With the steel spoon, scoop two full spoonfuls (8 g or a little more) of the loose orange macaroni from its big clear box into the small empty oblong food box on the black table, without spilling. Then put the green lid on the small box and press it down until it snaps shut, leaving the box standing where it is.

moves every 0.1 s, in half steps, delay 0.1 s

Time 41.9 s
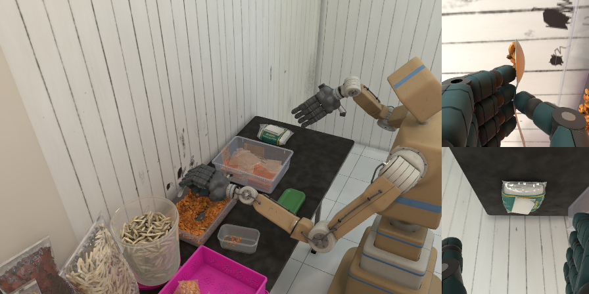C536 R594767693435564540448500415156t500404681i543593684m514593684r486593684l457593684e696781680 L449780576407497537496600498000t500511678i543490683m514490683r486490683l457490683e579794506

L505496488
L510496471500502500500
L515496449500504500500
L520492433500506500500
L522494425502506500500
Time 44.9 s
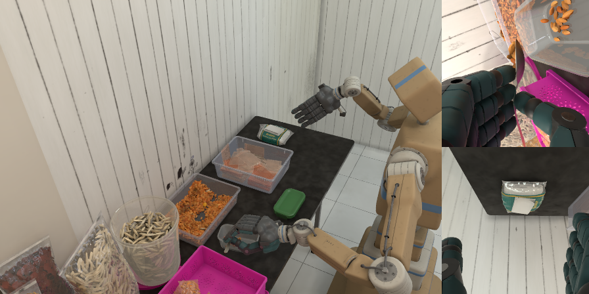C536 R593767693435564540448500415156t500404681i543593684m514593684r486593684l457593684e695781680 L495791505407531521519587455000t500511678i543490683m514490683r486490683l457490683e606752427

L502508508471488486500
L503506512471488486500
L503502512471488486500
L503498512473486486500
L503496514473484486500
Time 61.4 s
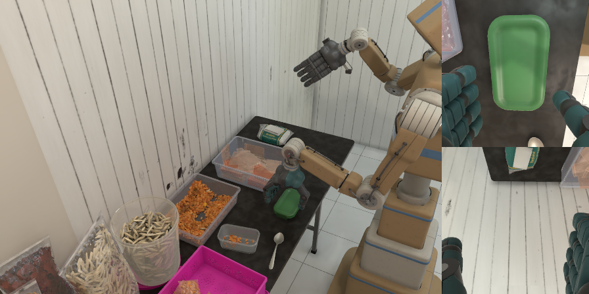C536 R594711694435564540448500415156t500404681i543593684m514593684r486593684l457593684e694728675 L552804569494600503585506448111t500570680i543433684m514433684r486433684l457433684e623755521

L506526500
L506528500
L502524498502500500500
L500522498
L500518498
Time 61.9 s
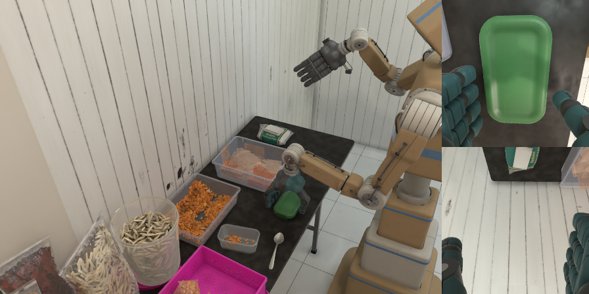C536 R594711694435564540448500415156t500404681i543593684m514593684r486593684l457593684e694728675 L554812569496600503585505448111t500570680i543433684m514433684r486433684l457433684e624756520

L502514498500500500500
L502508498
hold
hold
hold
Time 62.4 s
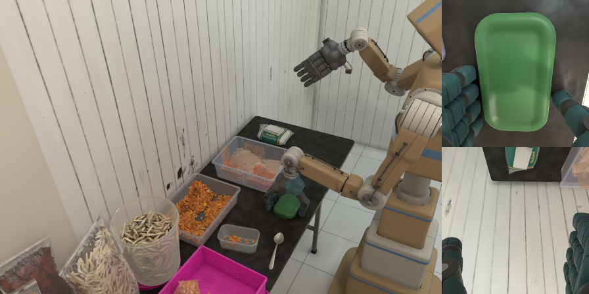C536 R594711694435564540448500415156t500404681i543593684m514593684r486593684l457593684e694728675 L553815569496600502585505448111t500570680i543433684m514433684r486433684l457433684e624756520

Lt500494500i500505500m500505500r500505500l500505500
Li500510500m500510500r500510500l500510500
hold
Lt500494501i500504500m500504500r500504500l500504500
Lt500494501i500503500m500503500r500503500l500503500
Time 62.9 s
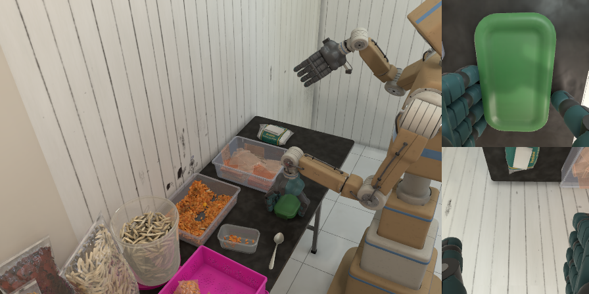C536 R594711694435564540448500415156t500404681i543593684m514593684r486593684l457593684e694728675 L554815569496600502585504448100t500568680i543441684m514441684r486441684l457441684e624756520

Lt500494501
hold
Lt500495500
Lt500495500
Lt500495500
Lt500493501i500503500m500503500r500503500l500503500
Lt500485500i500506500m500506500r500506500l500506500
Lt500480500i500508500m500508500r500508500l500508500
Lt500482500i500506500m500506500l500506500
Lt500484500i500507500m500507500l500507500
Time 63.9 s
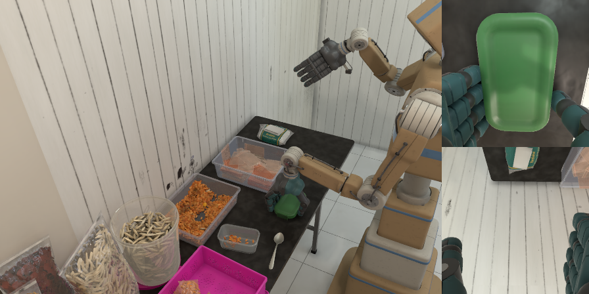C536 R594711694435564540448500415156t500404681i543593684m514593684r486593684l457593684e694728675 L554815569497600502585504448092t500563680i543445684m514445684r486445684l457445684e623755520

Lt500487500i500506500m500506500l500506500
Lt500489500i500505499m500505499r500505499l500505499
L500496496t500491501i500504500m500504500r500504500l500504500
L500488496i500503500l500503500
L500476492t500492500m500503500r500503500
L499464488502504500500
L489458479500510500500t500491500i500504500m500504500r500504500l500504500
L474456465500520500500t500490500
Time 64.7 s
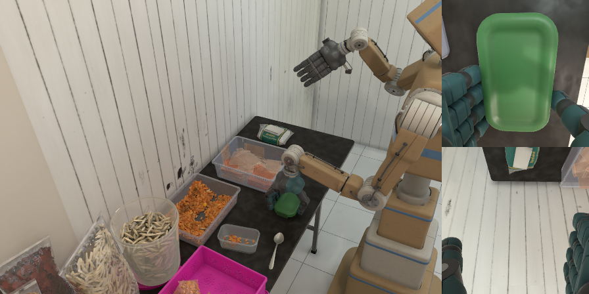C536 R594711694435564540448500415156t500404681i543593684m514593684r486593684l457593684e694728675 L553811568496600503585505447093t500563680i543444684m514444684r486444684l457444684e624756519

L459454454500528500500t500491500
L453454447500532500500
L451456447500534500500
L451456445500536500500
L449462449500536500500
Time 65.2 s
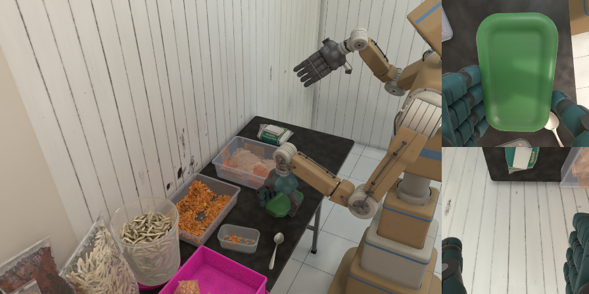C536 R594711693435564540448500415156t500404681i543593684m514593684r486593684l457593684e694728675 L543800556496600504568505427093t500563680i543444684m514444684r486444684l457444684e610753507

L447474453500534500500
L446484461500534500500t500492501
L444492465498534500500
L442496467498534500500
L444496467500534502500t500491500
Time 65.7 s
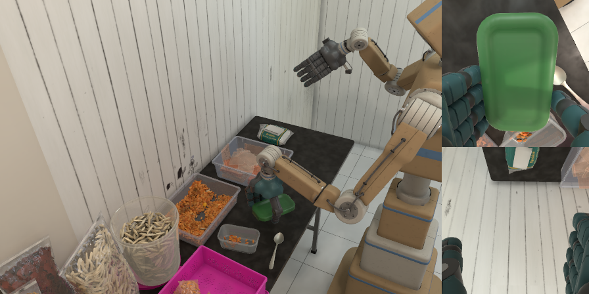C536 R594711693435564540448500415156t500404681i543593684m514593684r486593684l457593684e694728675 L528794545499600505540505408093t500563680i543444684m514444684r486444684l457444684e594745495

L444496467500534502500t500489500m500505500r500505500
L446496467500534502500t500488500i500505500l500505500
L444496467500534502500
L444496467500534502500t500489500
L444494469500534502500
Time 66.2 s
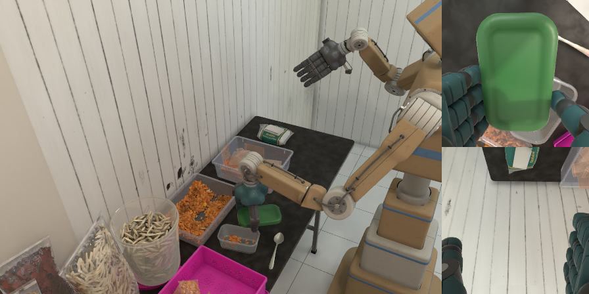C536 R594711693435564540448500415156t500404681i543593684m514593684r486593684l457593684e694728675 L512794536501600505508505400093t500563680i543444684m514444684r486444684l457444684e583737492

L446494469500534502500
L448496469498532502500
L450500473498530502500t500490500i500504500m500504500l500504500
L461506480500522502500t500491500r500504500
L475512487500512502500
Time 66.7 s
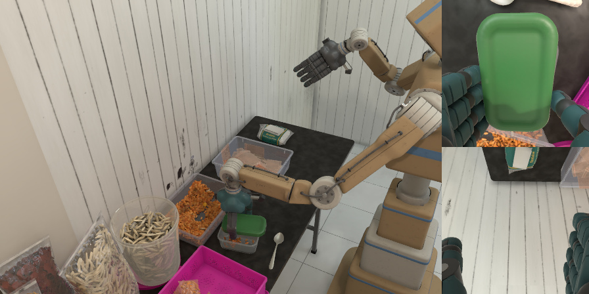C536 R593711693435564540448500415156t500404681i543593684m514593684r486593684l457593684e694728675 L496795528502600505477505403093t500563680i543444684m514444684r486444684l457444684e572727494

L486514493
L492510498
L500504500
L502500500
hold
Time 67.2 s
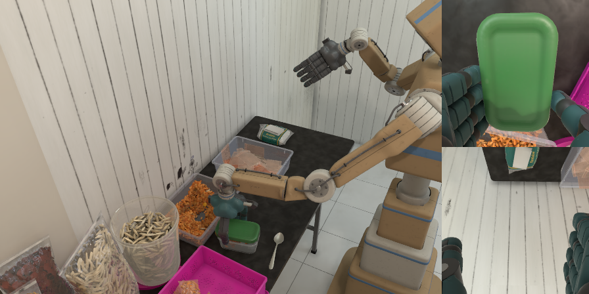C536 R593711693435564540448500415156t500404681i543593684m514593684r486593684l457593684e694728675 L491798526502600505471506404093t500563680i543444684m514444684r486444684l457444684e569723498

hold
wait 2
L504494500
L506494502
L506494502
hold
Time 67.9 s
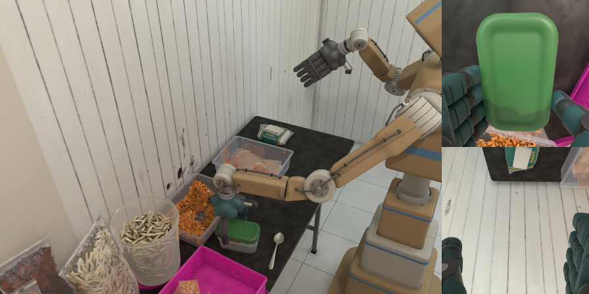C536 R593711693435564540448500415156t500404681i543593684m514593684r486593684l457593684e694728675 L492798526502600505471505404093t500563680i543444684m514444684r486444684l457444684e569724497

hold
L504498500
L506500498
L508502498
L508502496498500500500
L506504498
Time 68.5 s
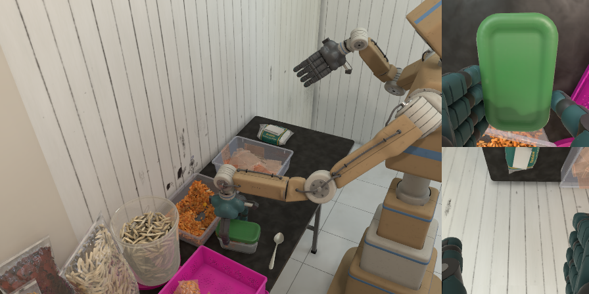C536 R593711693435564540448500415156t500404681i543593684m514593684r486593684l457593684e694728675 L492799526502600505471505404093t500563680i543444684m514444684r486444684l457444684e570724497

L504508500
L504508500
L504508500
L504508500
L504506500
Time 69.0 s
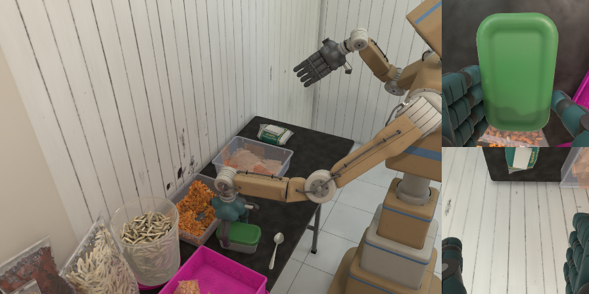C536 R593711693435564540448500415156t500404681i543593684m514593684r486593684l457593684e694728675 L492802526502600504471504404093t500563680i543444684m514444684r486444684l457444684e570725498

L504506500
L504508500
hold
hold
hold
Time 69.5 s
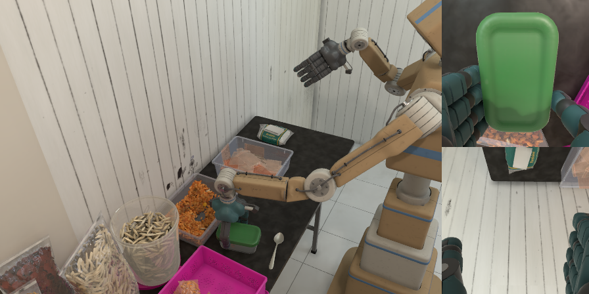C536 R594711693435564540448500415156t500404681i543593684m514593684r486593684l457593684e694728675 L492804526502600504471505404093t500563680i543444684m514444684r486444684l457444684e569724499

hold
L504496500
L504488500
L504488502
L506490502498500502500
L506494502
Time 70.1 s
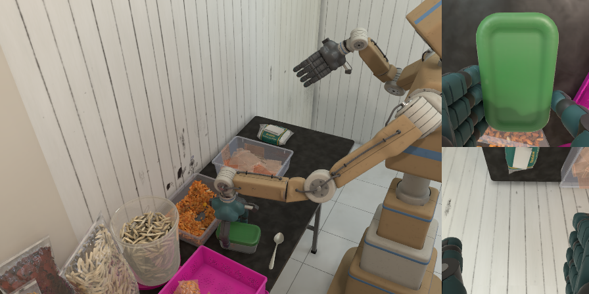C536 R593711693435564540448500415156t500404681i543593684m514593684r486593684l457593684e694728675 L492803526502600504471504404093t500563680i543444684m514444684r486444684l457444684e570725499

hold
L504498500
L504504500
L504506500
L504504500
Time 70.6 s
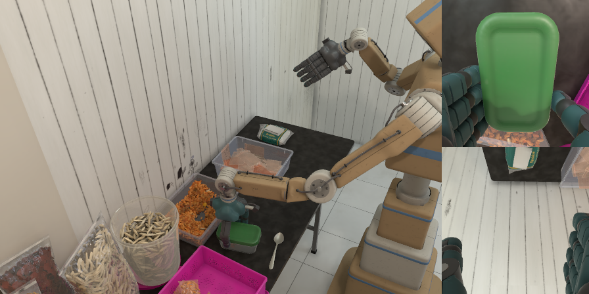C536 R594711693435564540448500415156t500404681i543593684m514593684r486593684l457593684e694728675 L492803526502600503471504404093t500563680i543444684m514444684r486444684l457444684e570725499

L504504500
Lt500492500
hold
Ll500503500
Lt500493501i500503500m500503500
L504500500500500500500r500503500
L504496500498500500500
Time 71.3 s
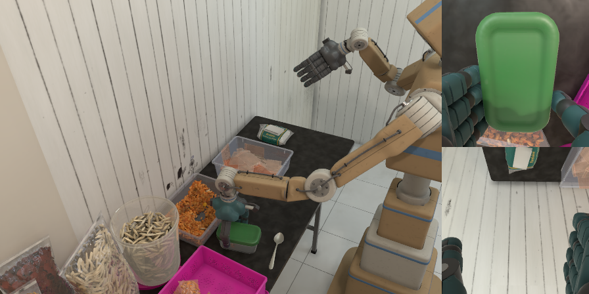C536 R594711693435564540448500415156t500404681i543593684m514593684r486593684l457593684e694728675 L492803526501600503471503404093t500563680i543444684m514444684r486444684l457444684e570725499

L504496500496500502500
L504496498496500502500t500492500r500504500
Lt500490500i500504500m500504500l500504500
L504496496
L502496496
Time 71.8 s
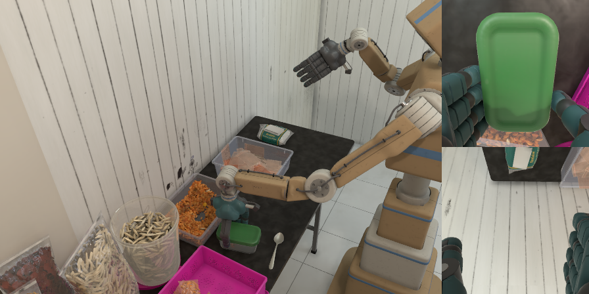C536 R593711693435564540448500415156t500404681i543593684m514593684r486593684l457593684e694728675 L493803526500600499471500404093t500563680i543444684m514444684r486444684l457444684e571726500

hold
L504498500502500500500t500491500
L504502500504500500500
L504504498504500498500t500492500
L502502498504500498500
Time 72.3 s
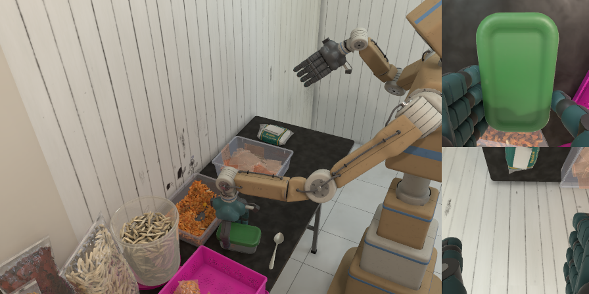C536 R594711693435564540448500415156t500404681i543593684m514593684r486593684l457593684e694728675 L493804526501600501471501404093t500563680i543444684m514444684r486444684l457444684e570726500

L502498500504500500500
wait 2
Lt500494500i500503500m500503500r500503500l500503500
Lt500498500i500501500m500501500r500501500l500501500
Lt500501500i500499500m500499500r500499500l500499500
Lt500501500i500498500m500498500r500498500l500498500
Lt500502500i500498500m500498500r500498500l500498500
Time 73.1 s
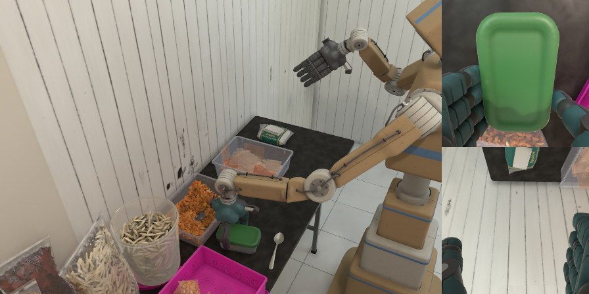C536 R593711693435564540448500415156t500404681i543593684m514593684r486593684l457593684e694728675 L492805526502600503471504404095t500564680i543444684m514444684r486444684l457444684e570725499

Lt500502500i500497500m500497500r500497500l500497500
Lt500506500i500493500m500493500r500492500l500493500
Lt500505500i500493500m500493500r500493500l500493500
Lt500503500
Lt500500501
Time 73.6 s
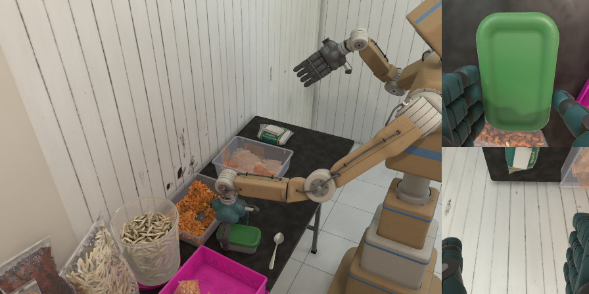C536 R593711693435564540448500415156t500404681i543593684m514593684r486593684l457593684e694728675 L492805526502600503471504404106t500569680i543437684m514437684r486437684l457437684e570725499

L504494500t500499500
L504484500
L504472498
L506464498
L510464497
L512468497
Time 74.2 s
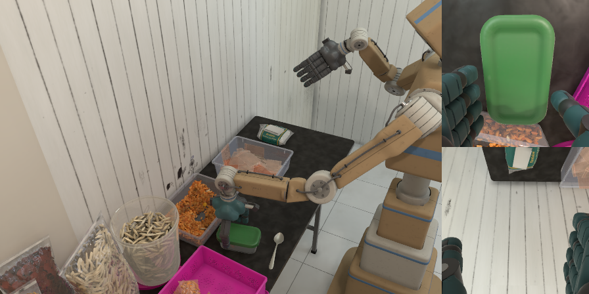C536 R593711693435564540448500415156t500404681i543593684m514593684r486593684l457593684e694728675 L493801526501600503471504404106t500568680i543436684m514436684r486436684l457436684e570725497

L514474495t500497500i500502500m500502500r500502500l500502500
L518484495498500500500t500491500i500508500m500508500r500508500l500508500
L522490495t500488500i500511500m500511500r500511500l500511500
L524494495t500488500i500511500m500511500r500511500l500511500
L522496493t500488500i500511500m500511500r500511500l500511500
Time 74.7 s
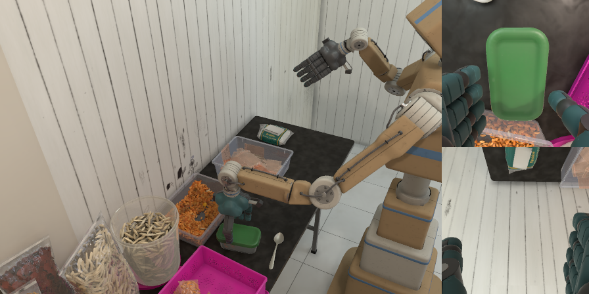C536 R593711693435564540448500415156t500404681i543593684m514593684r486593684l457593684e694728675 L496796525501600502471503404095t500562680i543442684m514442684r486442684l457442684e573727493

L518498493498500500500t500488500i500512500m500512500r500512500l500512500
L516500495t500488500i500512500m500512500r500512500l500512500
L512498497t500488500i500512500m500512500r500512500l500512500
L508496498t500488500i500505500m500505500r500505500l500505500
L506496498t500495500i500506500m500506500r500506500l500506500
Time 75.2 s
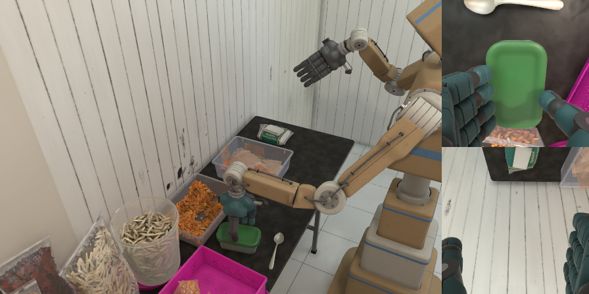C536 R593711693435564540448500415156t500404681i543593684m514593684r486593684l457593684e694728675 L500796523501600501471502404063t500547680i543458684m514458684r486458684l457458684e576730490

Lt500495500i500505500m500505500r500505500l500505500
Li500502499m500502499r500502499l500502499
L502496500500500502500t500490498i500504499m500504499r500504499l500504499
Lt500499500i500501500m500501500r500501500l500501500
Lt500494499i500504500m500504500r500504500l500504500
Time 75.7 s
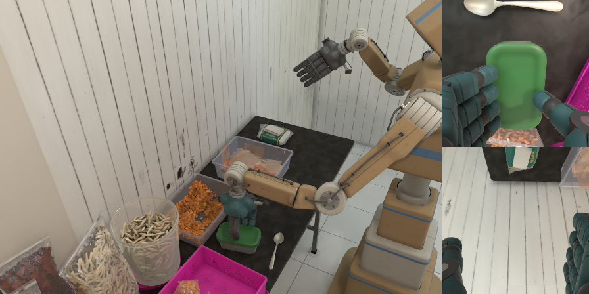C536 R593711693435564540448500415156t500404681i543593684m514593684r486593684l457593684e694728675 L500796523501600501471502404049t500539680i543464683m514464683r486464683l457464683e576730489

Lt500501500i500500501m500500501r500500501l500500501
L504502500
L504508500i500499500m500499500r500499500l500499500
L504512500
L502512500
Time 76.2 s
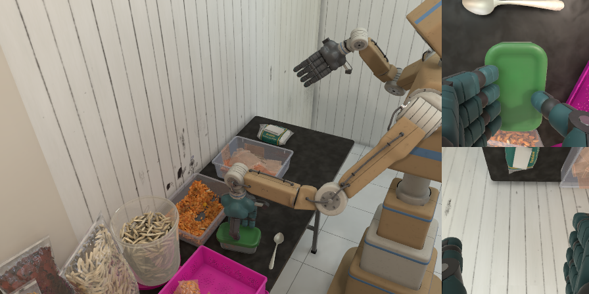C536 R593711693435564540448500415156t500404681i543593684m514593684r486593684l457593684e694728675 L501798523500600501471501404046t500537680i543466684m514466684r486466684l457466684e577731489

L502512500
L502514502t500501501
L502520502
L504526500i500499500m500499500r500499500l500499500
L504530498
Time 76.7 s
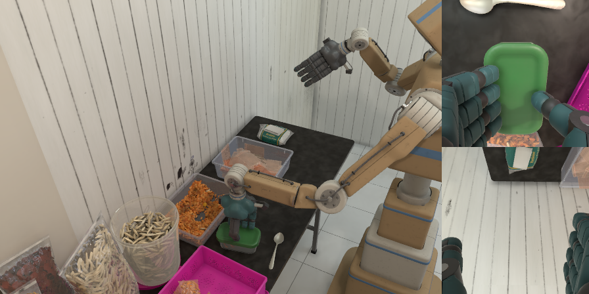C536 R594711693435564540448500415156t500404681i543593684m514593684r486593684l457593684e694728675 L500799523500600500471500404046t500538680i543466683m514466683r486466683l457466683e576731491

L504534498
Li500498500
L504534498t500501502m500498501
Li500498501
Lr500498501
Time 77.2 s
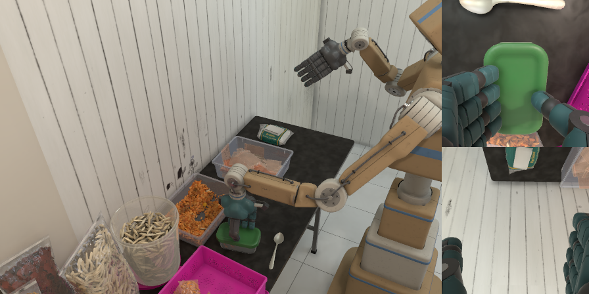C536 R594711694434564540448500415156t500404681i543593684m514593684r486593684l457593684e693728674 L500799523500600500471500404046t500537680i543466683m514466683r486466683l457466683e576730492

R498496496 L504532498i500498501m500498501l500498501
L504524498
L504512498t500502502i500497501m500498501
L506492498
L506472498t500505502i500496501m500496501r500496501l500496501
L510452493506500506500t500510501i500492500m500492500r500492500l500492500
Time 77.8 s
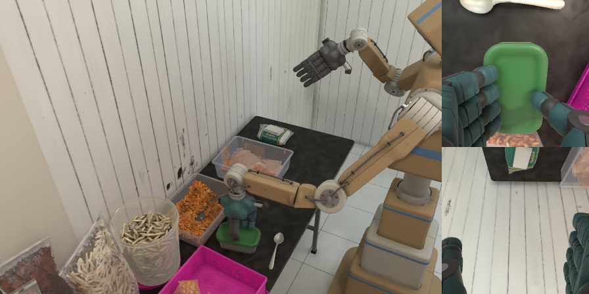C536 R593711694435564540448500415156t500404681i543593684m514593684r486593684l457593684e693728674 L500799523501600500471500404047t500538681i543464684m514464684r486464684l457464684e576731491

L515438489509500510500t500513499i500488499m500488499r500488499l500488499
L523438481511500517500t500517498i500484499m500484499r500484499l500484499
L527440474513500523500t500519498i500483499m500483499r500483499l500483499
L534446464518500525500t500520499i500482500m500482500r500482500l500482500
L537450456518500527500t500519499i500483500m500483500r500483500l500483500
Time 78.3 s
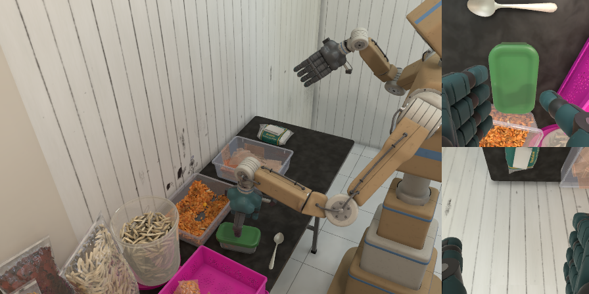C536 R594711693435564540448500415156t500404681i543593684m514593684r486593684l457593684e694728675 L504785520488599508471504404079t500553681i543448683m514448683r486448683l457448683e583731474

L541454449518500529500
L543456449520500529500t500508500i500494500m500494500r500494500l500494500
L538462458517500523500
L528472470511502517500t500502500
L515484487
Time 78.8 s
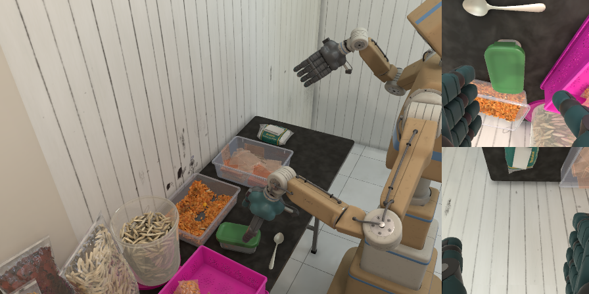C536 R594711693435564540448500415156t500404681i543593684m514593684r486593684l457593684e694728675 L513773508463590523469511405113t500571680i543432684m514432684r486432684l457432684e600714438

L506492498502500502500
hold
hold
R506496500 L504496498
hold
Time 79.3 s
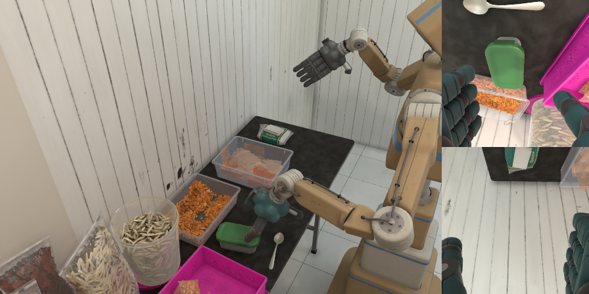C536 R593711693435564540448500415156t500404681i543593684m514593684r486593684l457593684e694728675 L514772506460588525469513406114t500571680i543432684m514432684r486432684l457432684e602708434

hold
L504496500
hold
hold
hold
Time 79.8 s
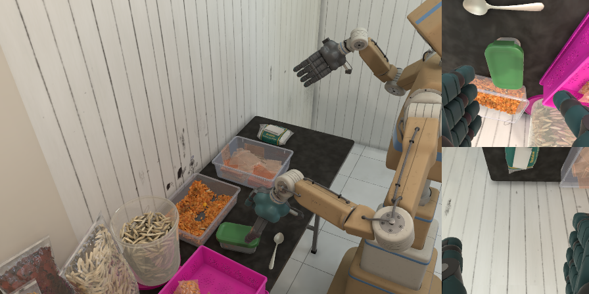C536 R593711693435564540448500415156t500404681i543593684m514593684r486593684l457593684e694728675 L515771506460588525469513406114t500571680i543432684m514432684r486432684l457432684e602708434

hold
hold
hold
hold
hold
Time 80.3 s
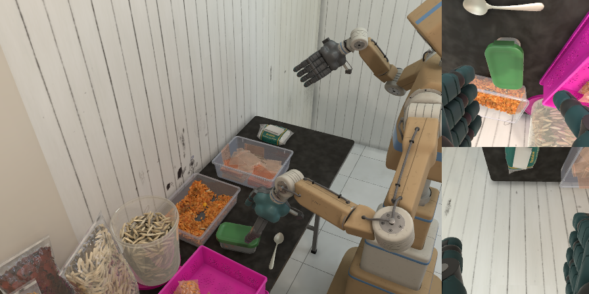C536 R593711693435564540448500415156t500404681i543593684m514593684r486593684l457593684e694728675 L515771506460588525469513406114t500571680i543432684m514432684r486432684l457432684e602708434

done
